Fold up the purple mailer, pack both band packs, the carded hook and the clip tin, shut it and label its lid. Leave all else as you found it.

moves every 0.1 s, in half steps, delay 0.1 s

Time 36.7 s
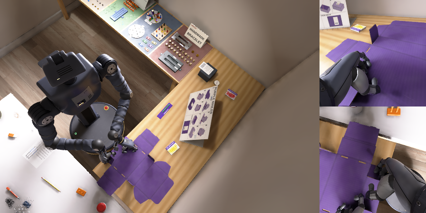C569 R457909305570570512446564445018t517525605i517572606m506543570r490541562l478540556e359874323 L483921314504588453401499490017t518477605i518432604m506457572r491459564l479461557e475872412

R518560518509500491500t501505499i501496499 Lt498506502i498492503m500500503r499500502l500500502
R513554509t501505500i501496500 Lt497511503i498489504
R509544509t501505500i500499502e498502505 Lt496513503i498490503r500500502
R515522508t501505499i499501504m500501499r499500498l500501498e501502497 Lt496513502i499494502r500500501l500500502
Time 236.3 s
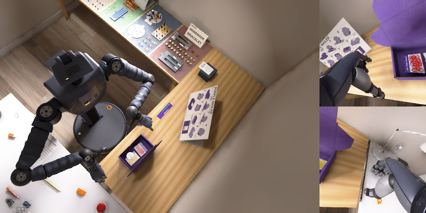C569 R443870276500600501553500415052t514513625i521580625m503580625r487581621l472583609e357800266 L511878353500600500405500531070t515512623i515399625m506456574r490460566l479461561e514853433

Ll500500498
Ll500500498
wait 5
L513496516500504500500t500493501i500501500
L525490532500506500500t500491503i500503501
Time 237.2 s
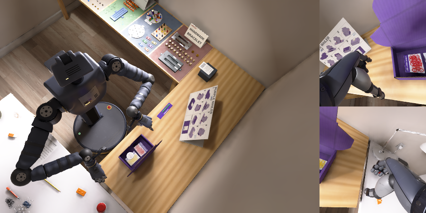C569 R443871275500600501553500415052t514513625i521580625m503580625r487581621l472583609e357800266 L512878354500600500405500532068t515511623i515400625m506456574r490460566l479461559e514853435

L531490540500508500500t500488503i500507502m500500497r500499498l500500498
L531492540500508500500t500494500i500500499m500501500r500499500l500500501
L531494540500508500500t500498499i500499499r500500501l500500501
L530496538500508500500t500501499i500502499m500500502l500500501
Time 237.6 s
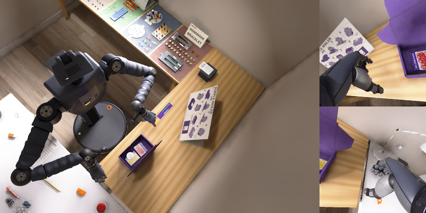C569 R443870276500600501553500415052t514513625i521580625m503580625r487581621l472583609e357800266 L519876362500600500407500538054t515501625i515406627m506457574r490459566l479461560e517847448

L532496538500508500500t500497499i500502498
L533498539500508500500t500496501i500495499m500499499r500500499
L531500540500508500500t500497500i500492498m500500499r500500499e506450562
L530502538500508500500t500497498i500502498e505446560
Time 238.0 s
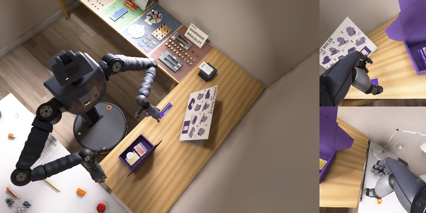C569 R443870276500600501553500415052t514513625i521580625m503580625r487581621l472583609e357799266 L526876371500600500410500543054t515498625i515403626m506456574r490460566l478461560e518838461

L530502538500508500500t500498498i500508498m500500501
L530506538500508500500t500496496
L530508538500508500500t500495493i500505493
L532510538500508500500i500505492
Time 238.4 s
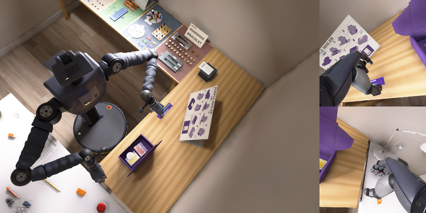C569 R443870275500600501553500415052t514513625i521580625m503580625r487581621l472583609e357799266 L532877379500600500413500549044t515493621i515412623m506456575r490460566l478461560e518826472

L530512538500508500500t500497494i500504492
L530514538500508500500t500495491i500504492
L530516537499508498500t500494492i500504493
L530520537500508500500t500494493i500504493
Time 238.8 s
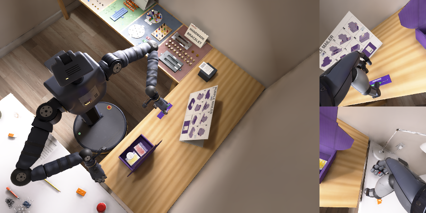C569 R443870276500600501553500415052t514513625i521580625m503580625r487581621l472583609e357799266 L539880387500600500416500554034t516487610i515419612m506456575r490460566l478461560e517815480

L527524536500508500500i501504495
L528526533500508500500t500498499i500502499m500500499
L524528530500508500500t500498499i500502499
L523532529500508500500
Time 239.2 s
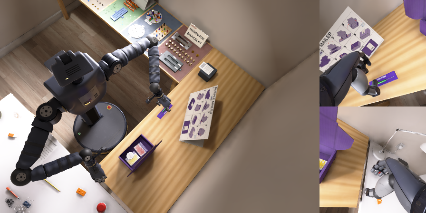C569 R443870276500600501553500415052t514513625i521580625m503580625r487581621l472583609e357799266 L545885394500600500419500559029t516483607i516423608m506456574r490460566l478461560e516807483

L521536528500508500500t501496498i501504498m500500498r500500499l500500498
L520540526500508500500t501495500i501505500m500500501r500500501l501500500
L517540521500508500500t501496500m500500501r500500501
L515544517500506500500i500504501l500500501
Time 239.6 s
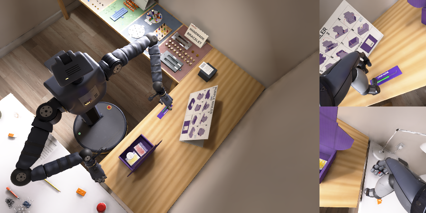C569 R443870276500600501553500415052t514513625i521580625m503580625r487581621l472583609e357799266 L549893399500600500423500564021t516478606i517427608m506456574r490460566l479461559e515806484

L513546516t500499500i500505500
L509544513499502498500t500499500i500505500
L505528506t500497500
Lt500497500i500502500
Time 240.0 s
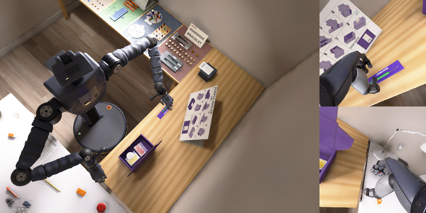C569 R443870276500600501553500415052t514513625i521580625m503580625r487581621l472583609e357799266 L551902402500600500424500566017t517476606i517433608m506456574r490460566l478461560e515810484

Lt501498500
Lt500499499i500503499m500500499r500500499l501500499
Lt501498500i500501500m500501500r499500500l501500500
Lt500499499i500502499
L500498500t500499500i500499500m500500501
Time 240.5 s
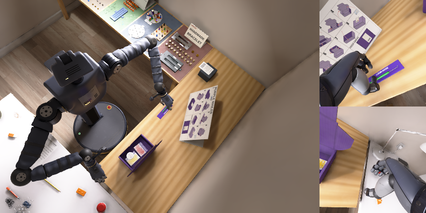C569 R443870276500600501553500415052t514513625i521580625m503580625r487581621l472583609e357799266 L551902402500600500424500565012t517473606i517434608m506457574r490460566l479461559e515810484

L501496502
Lr501500500
hold
hold
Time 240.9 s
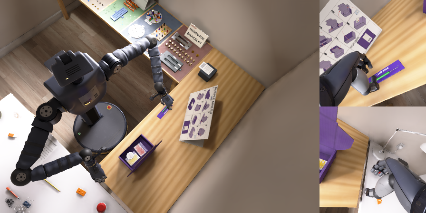C569 R443870276500600501553500415052t514513625i521580625m503580625r487581621l472583609e357799266 L551901402500600500424500565013t517473606i517433607m506457575r490460566l479461560e515810484

L499532503501498502500
L499562503
L499570503498498501500
L501560502
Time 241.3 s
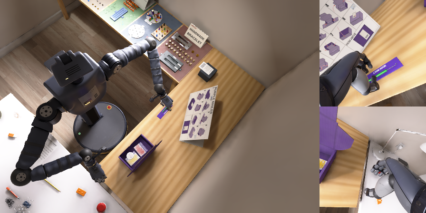C569 R443870276500600501553500415052t514513625i521580625m503580625r487581621l472583609e357799266 L551911402499600500424500565013t517473606i517433607m506457575r491460566l479461560e513818482

L499548503500498500500
L498536501
L500528500t500497499i500503499m500500499r500500499l500500499
L499524498t500500501i499500500r499500500l499500500
